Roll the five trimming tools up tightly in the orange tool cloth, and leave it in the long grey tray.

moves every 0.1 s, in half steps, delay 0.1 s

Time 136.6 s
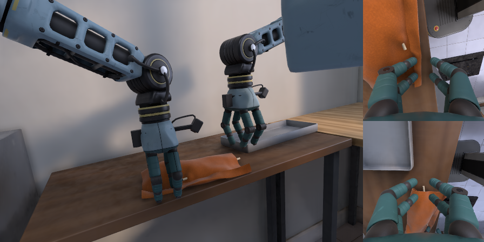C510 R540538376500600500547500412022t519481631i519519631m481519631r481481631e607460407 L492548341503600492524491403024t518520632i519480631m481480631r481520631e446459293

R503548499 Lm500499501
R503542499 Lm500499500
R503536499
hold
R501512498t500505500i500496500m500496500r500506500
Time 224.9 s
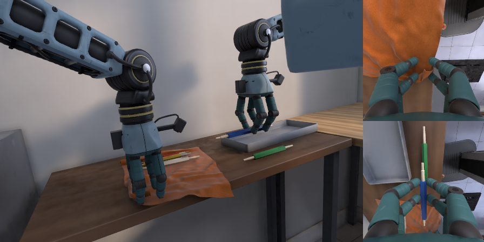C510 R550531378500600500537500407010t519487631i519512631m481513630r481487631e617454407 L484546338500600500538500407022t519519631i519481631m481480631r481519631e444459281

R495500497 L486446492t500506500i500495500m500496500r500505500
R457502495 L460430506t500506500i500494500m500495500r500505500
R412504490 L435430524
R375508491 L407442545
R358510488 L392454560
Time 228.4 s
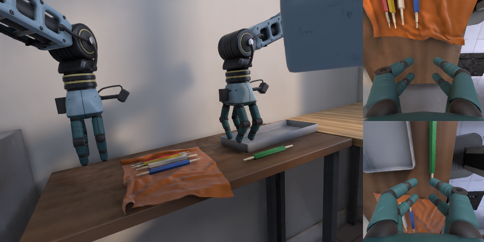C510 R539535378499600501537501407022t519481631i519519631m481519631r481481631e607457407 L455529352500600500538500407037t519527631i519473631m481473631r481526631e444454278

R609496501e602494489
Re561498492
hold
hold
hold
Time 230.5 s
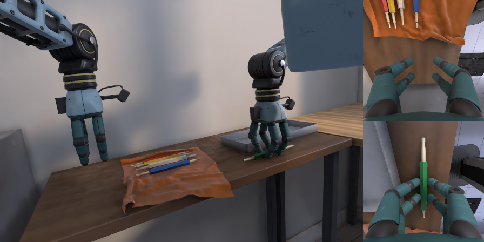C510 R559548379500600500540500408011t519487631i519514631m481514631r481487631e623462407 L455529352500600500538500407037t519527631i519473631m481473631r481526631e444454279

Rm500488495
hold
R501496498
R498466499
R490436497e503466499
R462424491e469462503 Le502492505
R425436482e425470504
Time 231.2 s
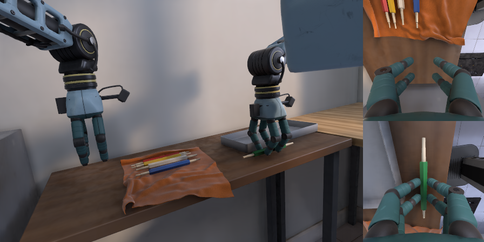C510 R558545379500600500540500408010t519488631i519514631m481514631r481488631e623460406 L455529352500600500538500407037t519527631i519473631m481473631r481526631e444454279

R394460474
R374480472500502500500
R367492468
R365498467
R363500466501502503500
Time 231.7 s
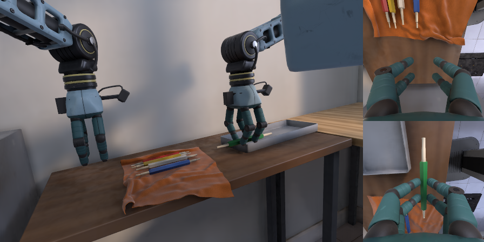C510 R539537375501600500540500408010t519488631i519514631m481514631r481488631e604457406 L455529352500600500538500407037t519527631i519473631m481473631r481526631e444453279

R363500466
R363500466501502503500
R363500466
R365502467501502503500
R370502470
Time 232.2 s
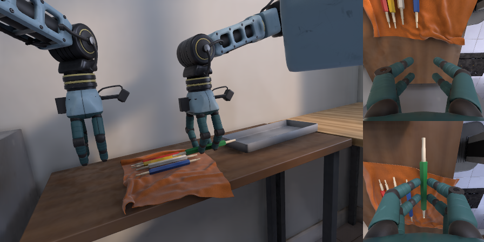C510 R512537369501600500539499408010t519488631i519514631m481514631r481488631e580461398 L455529352500600500538500407037t519527631i519473631m481473631r481526631e444453279

R408500477500502504500
R446500486
hold
hold
hold
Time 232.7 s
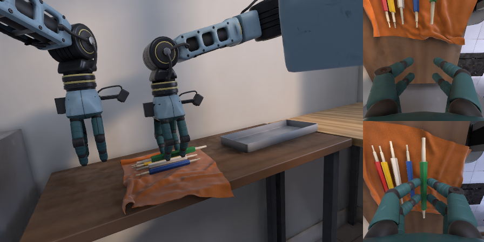C510 R495537364501600500538499407010t519488631i519514631m481514631r481488631e566464387 L455529352500600500538500407037t519527631i519473631m481473631r481526631e444453279

hold
hold
hold
R504498502
hold
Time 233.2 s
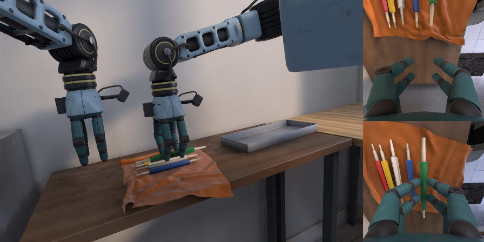C510 R495537364500600500538500407010t519488631i519514631m481514631r481488631e566465387 L455529352500600500538500407037t519527631i519473631m481473631r481526631e444453279

R504498502
hold
hold
R503518499t500507498i500488495r500511496
R504540500m500489495r500510496
R504558500t500506498i500489496
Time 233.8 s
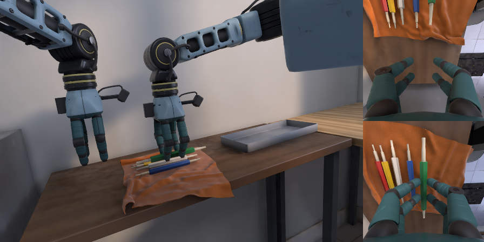C510 R495538365500600500538500407010t519488631i519514631m481513631r481488631e566465387 L455529352500600500538500407037t519527631i519473631m481473631r481526631e444453279

R504560500t500505498i500492497m500492497r500507497
R504544500t500502499i500497499m500498499r500503499
R503524499t500499500i500501500m500501500r500499500
Rt500497500i500503500m500503500r500497500
Rt500497500i500503500m500503500r500497500
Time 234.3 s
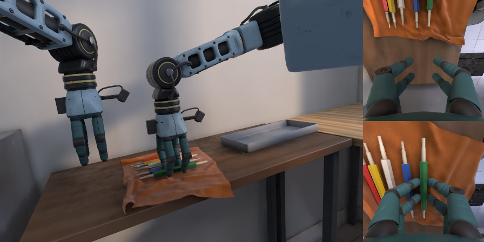C510 R495547365500600500538500407012t519487631i519515631m481514631r481487631e566470386 L455529352500600500538500407037t519527631i519473631m481473631r481526631e444453279

hold
Rt500498500m500501500r500498500
R503500499
hold
hold
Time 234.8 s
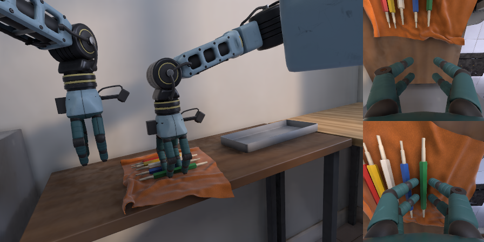C510 R495548365500600500538500407018t519483631i519517631m481517631r481483631e566470386 L455529352500600500538500407037t519527631i519473631m481473631r481526631e444453279

R503498499
R503496499
R503492499
R503488499
R503486499
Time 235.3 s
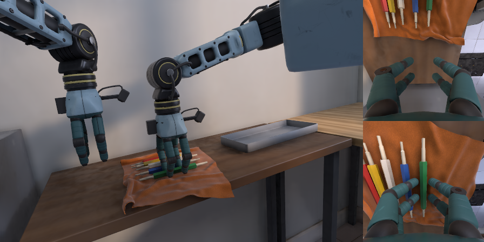C510 R495547365500600500538500407018t519483631i519517631m481517631r481483631e566470386 L455529352500600500538500407037t519527631i519473631m481473631r481526631e444453279

R503486499
R503486499
R503488499
R503488499t500494500i500506500m500506501r500494500
R502486501t500482500i500518500m500518501r500482500
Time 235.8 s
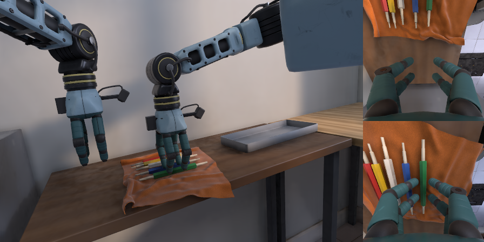C510 R495545365500600500538500407019t519483631i519518631m481517631r481483631e566468387 L455529352500600500538500407037t519527631i519473631m481473631r481526631e444453279

R501486503m500518500
R498486508t500488500r500487500
R496488511
R495490518
R495494518m500501500
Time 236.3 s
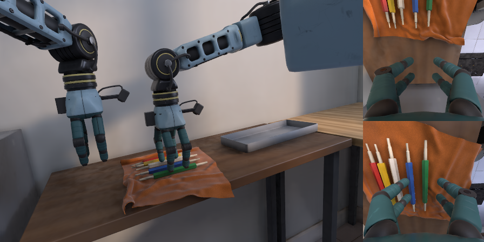C510 R495543366500600500538500407054t519465631i519535631m481535631r481465631e566467387 L455529352500600500538500407037t519527631i519473631m481473631r481526631e444453279

R497504514
R499518506
R502528501
R503532499t500506500i500494500m500494500r500506500
Rt500502500i500498500m500498500r500502500
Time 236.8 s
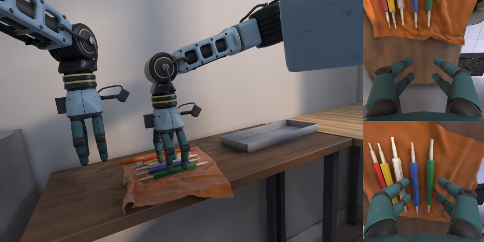C510 R494545368500600500538500407054t519465631i519535631m481536631r481465631e566468386 L455529352500600500538500407037t519527631i519473631m481473631r481526631e444453279

R502512501t500505499i500492499m500492499r500508499
Rt500505500i500495500m500495500r500505500
Rt500505500i500495500m500495500r500505500
Rt500505500i500495500m500496500r500505500
Rt500504500m500496500
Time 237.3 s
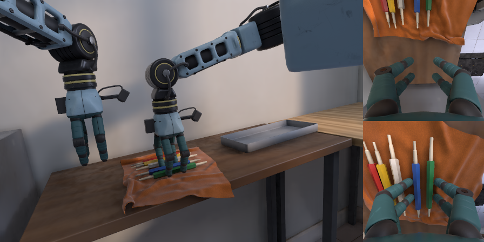C510 R494547368500600500538500407039t519473631i519528631m481528631r481472631e565470386 L455529352500600500538500407037t519527631i519473631m481473631r481526631e444453279

Rt500504499i500495499m500495499r500505499
Rt500502500i500498500m500498500r500502500
Rt500503499i500495499m500496499r500505499
Rt500506499i500491498m500492499r500509498
Rt500499500i500501500m500500501r500499500
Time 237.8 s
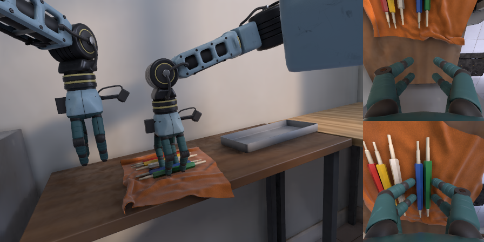C510 R494547368500600500538500407029t519477630i519522631m481523630r481478630e565470386 L455529352500600500538500407037t519527631i519473631m481473631r481526631e444453279

Rr500497501
Rt500496501i500505501m500504501r500495501
hold
Rt500500501m500501500r500499500
hold
Rt500501500
Ri500499500
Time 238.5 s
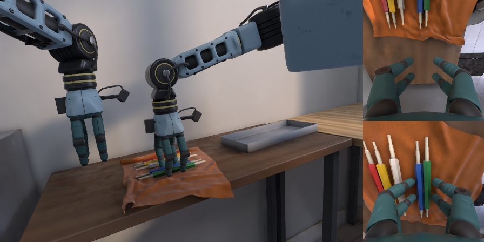C510 R494547368500600500538500407032t519476631i519524631m481524631r481476631e565470386 L455529352500600500538500407037t519527631i519473631m481473631r481526631e444453279

hold
hold
R503502499
R503506499
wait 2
Ri500501500
Rt500499500
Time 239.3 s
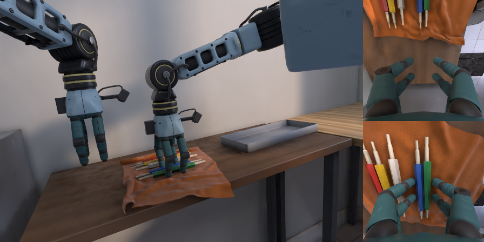C510 R494548368500600500538500407031t519477631i519524631m481524631r481476631e565471385 L455529352500600500538500407037t519527631i519473631m481473631r481526631e444453279

hold
hold
Rt500505500i500495500m500495500r500504500
hold
Rt500505500m500495500r500504500
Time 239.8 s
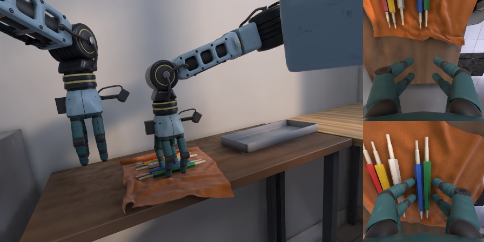C510 R494548368500600500538500407031t519477631i519524631m481524631r481476631e565471385 L455529352500600500538500407037t519527631i519473631m481473631r481526631e444453279

Rt500501500i500499500m500499500r500501500
Rt500505498i500493498m500493498r500506498
Rt500508497i500488496m500488496r500511496
Rr500511497
Ri500489497
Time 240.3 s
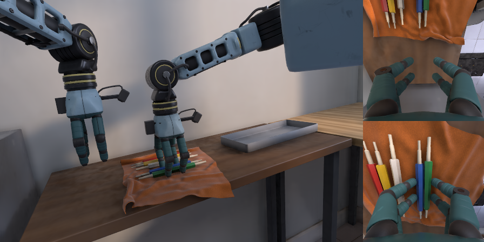C510 R494548368500600500538500407025t519480631i519521631m481521631r481479631e565471385 L455529352500600500538500407037t519527631i519473631m481473631r481526631e444453279

R502500501
hold
hold
hold
R503500499
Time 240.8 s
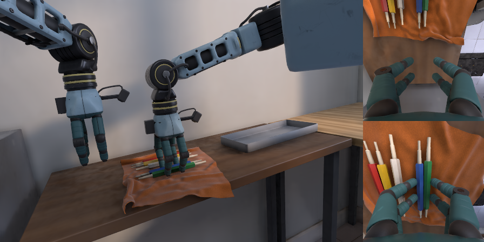C510 R493548369500600500538500407024t519481630i519521631m481520631r481480631e565470385 L455529352500600500538500407037t519527631i519473631m481473631r481526631e444453279

R503494499
R503488499
R503484499
R503486499t500504500i500494499m500495499r500505499
Rt500501500
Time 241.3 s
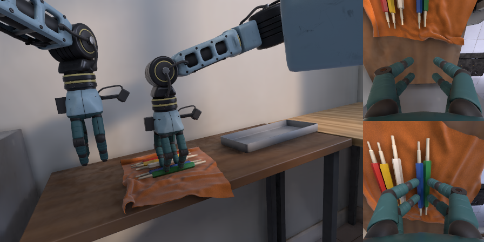C510 R493546369500600500538500407012t519486629i519514629m481513629r481486629e565469386 L455529352500600500538500407037t519527631i519473631m481473631r481526631e444453279

Rt500501500i500498500m500498500r500502500
Rt500503499i500496499m500496499r500504499
Rm500495499r500504499
Rt500502500i500498500m500498500r500502500
Rt500502501i500498500m500498500r500502500
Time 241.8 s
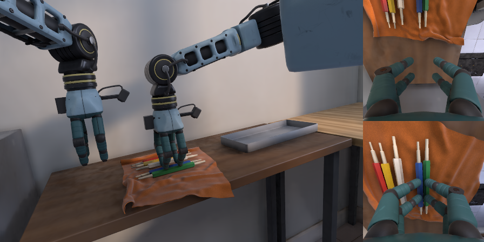C510 R493545369500600500538500407005t519489629i519509628m481509628r481490628e565469386 L455529352500600500538500407037t519527631i519473631m481473631r481526631e444453279

Rt500502500i500498499m500498499r500503499
Rt500502500m500497500
Rt500503499i500497499m500497499r500504499
Rt500502500
hold
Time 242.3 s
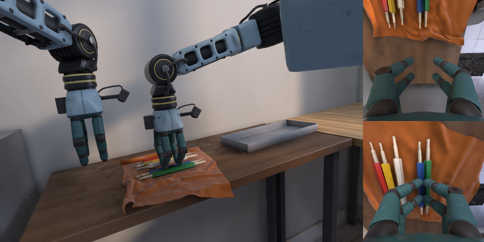C510 R493545369500600500538500407000t519492628i519507627m481507628r481493628e565469386 L455529352500600500538500407037t519527631i519473631m481473631r481526631e444453279

Rt500501500i500498500m500497499
hold
Rt500502500i500497500
Rr500503500
Rm500497499r500503499
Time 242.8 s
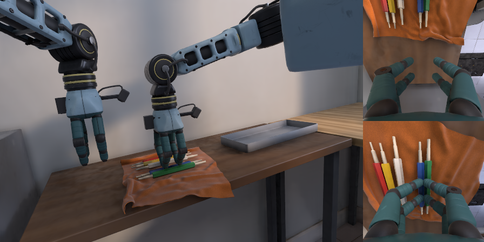C510 R493545369500600500538500407000t519493629i519506628m481506628r481493628e565469386 L455529352500600500538500407037t519527631i519473631m481473631r481526631e444453279

Ri500497499m500496499r500504499
Rt500502499
Ri500496499
Rt500501500i500499500m500499500r500501500
R502496501t500499501i500502501m500501501r500499501 Lt500507500i500493500m500493500r500507500
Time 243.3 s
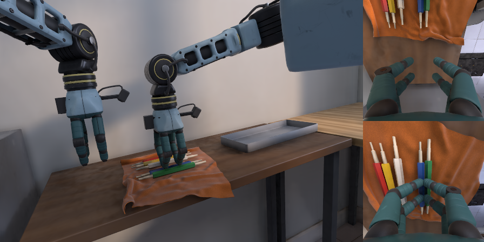C510 R493545369500600500538500407000t519493629i519506629m481506628r481493629e565469386 L455529352500600500538500407037t519527631i519473631m481473631r481526631e444453279

R501482507t500496501i500505501m500504501r500496501 L502498501t500519500i500481500m500481500r500519500
R498470517t500492502i500509502m500509502r500492502 L501498503t500529500i500470500m500470500r500530500
R494472531t500490502i500511502m500511502r500489502 L501498507t500533500i500471501m500471501r500530501
R491480541t500492501i500509501m500509501r500491501 L501498507i500476499m500476499r500524499
R488490551 L501500507t500511499r500514499
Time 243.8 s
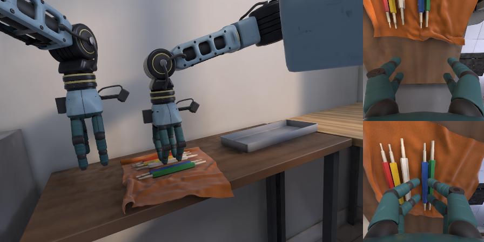C510 R492542371500600500538500407015t519484631i519515631m481515631r481485631e566467386 L455529352500600500538500407099t519560632i519444632m481445632r481556632e444453279

R487498552m500503500 L499500506r500507499
R491510538 L499498506
R496524520 L499498506m500498500
R502530505 L499498506i500499500
R504532500 L499498506
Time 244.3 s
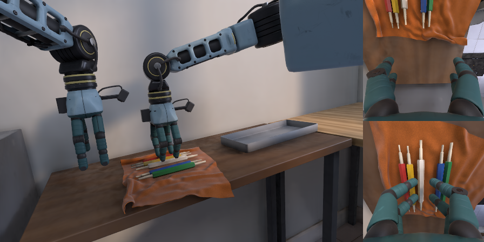C510 R490543379500600500538500407022t519481631i519519631m481519631r481481631e565469385 L454529354500600500538500407112t519566631i519435631m481434631r481566631e445453281

R505530496 L501498507
R506526494 L501498507
L501498507
R505508496t500505500i500495500m500495500r500505500 L499498506
L499498506
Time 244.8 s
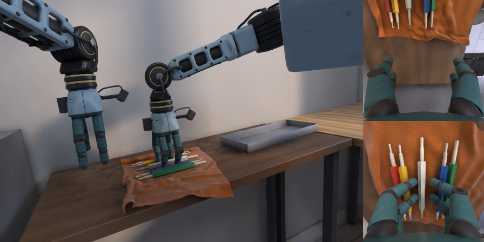C510 R490548379500600500538500407022t519481631i519519631m481519631r481481631e564472384 L453529355500600500538500407112t519566631i519434631m481434631r481566631e445453282

Rt500505500 L499498506
Rt500505500i500495500m500495500r500505500 L499500506
R503494499t500505500i500495500m500495500r500505500 L499500506
R503470499t500501500i500499500m500499500r500501500 L501500507
R510442503t500505498i500493498m500493498r500507498 L501498507
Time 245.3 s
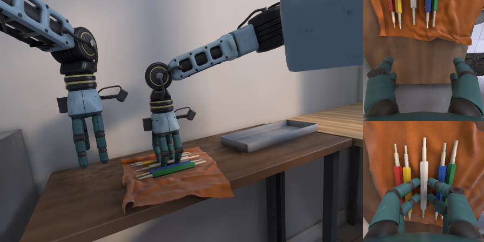C510 R491548378500600500538500407012t519487632i519515632m481514632r481486632e564471384 L453530357500600500538500407112t519566631i519434631m481434631r481566631e445453283

R534426512t500509496i500487495m500488495r500512495 L501498507
R566430525t500511496i500484494m500484494r500515494 L501496507
R597448539m500485494 L501498507
R618466551e606464574 L508500511
R630478555e613466569 L539506524
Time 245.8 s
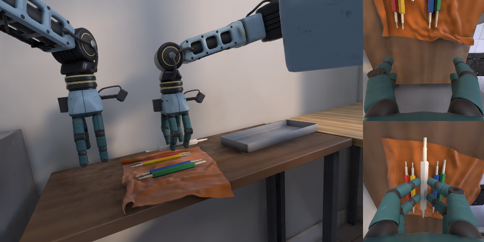C510 R500536383499600500538501407010t519488631i519514632m481513631r481487631e572464393 L452529358500600500538500407112t519566631i519434631m481434631r481566631e445453285

R636484556499500497500 L576512540
R638486555 L604516552
R630488553 L619518558
R594492536 L623518558
L623518558
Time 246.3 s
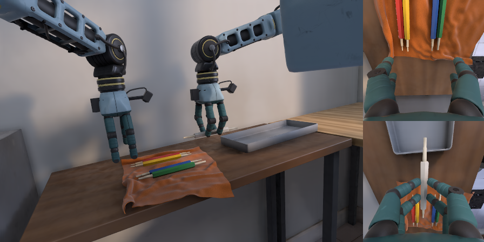C510 R525533394499600501538501407010t519488631i519514632m481513631r481487631e596458405 L467532367500600500538500407112t519566631i519434631m481434631r481566631e447453295

R522498505 L623520558e545508600
L612518554e548508592
L582512538e539504570
R503500499 L548506521
hold
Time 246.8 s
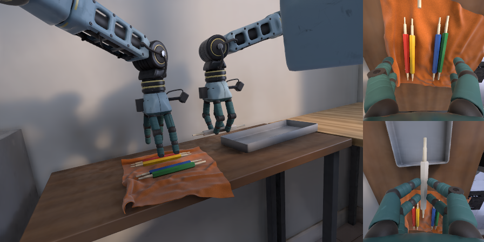C510 R529533396500600500538500407010t519488631i519514632m481513631r481487631e602458406 L488536378500600499538500407112t519566631i519434631m481434631r481566631e454454313

hold
hold
hold
L501528498
L502554496
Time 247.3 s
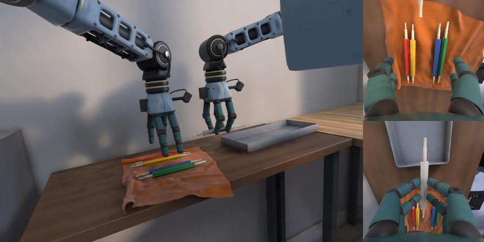C510 R529533396500600500538500407010t519488631i519514632m481513631r481487631e602458406 L489536378500600500538500407112t519566631i519434631m481434631r481566631e455454315

L502568496
L502564496
L502544496
hold
hold
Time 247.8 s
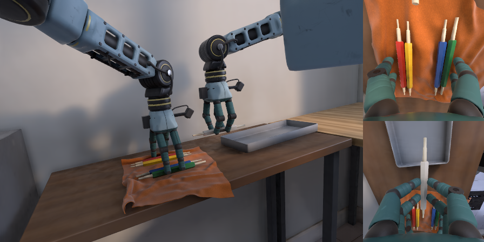C510 R529533396500600500538500407010t519488631i519514632m481513631r481487631e602458406 L489547378500600500538500407112t519566631i519434631m481434631r481566631e456459317

Lt500498500i500502500m500502500r500498500
Lt500496501i500506502m500507502r500494502
Lt500498500i500502500m500503500r500498500
Lt500498501i500505502m500505502r500495502
Lt500498499i500502499m500501499r500498499
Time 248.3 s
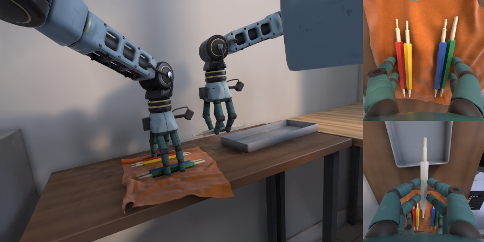C510 R529533396500600500538500407010t519488631i519514632m481513631r481487631e602458406 L489548378500600500538500407109t519563632i519437632m481438632r481563632e457460317

Lt500498500i500503501m500503501r500497501
L500500500t500495501i500508502m500508502r500492502
Lt500499500i500501500m500501500r500499500
Lt500497501i500505501m500505501r500495501
Lt500501499i500497499m500498499r500502499
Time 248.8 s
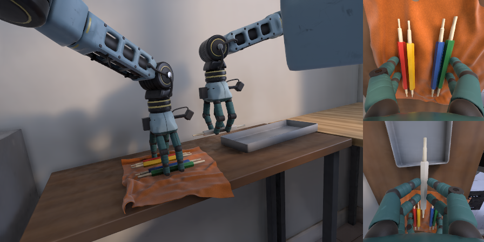C510 R529533396500600500538500407010t519488631i519514632m481513631r481487631e602458406 L489548378500600500538500407100t519559632i519443633m481443633r481557633e457460317

L501498498t500497501i500504501m500504501r500496501
Lt500501499i500498499m500498499r500502499
Lt500497501i500504501m500504501r500495501
Lt500496501i500507501m500507501r500493501
Lt500495501i500507501
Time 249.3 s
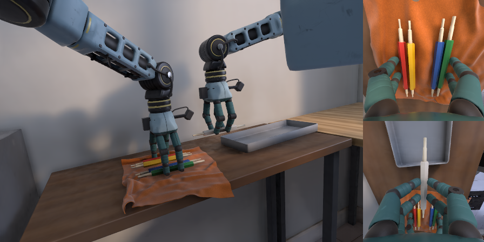C510 R529533396500600500538500407010t519488631i519514632m481513631r481487631e602458406 L489548378500600500538500407097t519557632i519444633m481444633r481555633e457460317

Lt500495501i500509501m500509501r500491501
Lt500495500i500507500m500508500r500493500
Lt500495500i500507500m500507500r500493500
Lm500505500r500494500
Lt500496499i500505499m500505499r500494499
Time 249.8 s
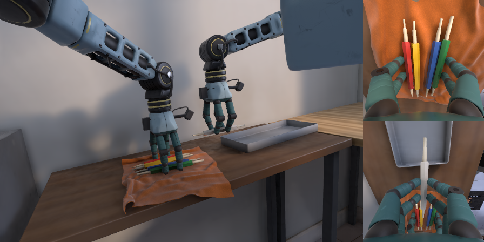C510 R529533396500600500538500407010t519488631i519514632m481513631r481487631e602458406 L489548378500600500538500407078t519549633i519455634m481455634r481545634e457460317

L500498500t500496499i500505499m500505499r500495499
Lt500495499i500505499m500505499r500495499
Lt500494499i500507498m500507498r500493498
Lt500506499i500490498m500489498r500511498
Li500488498r500513498
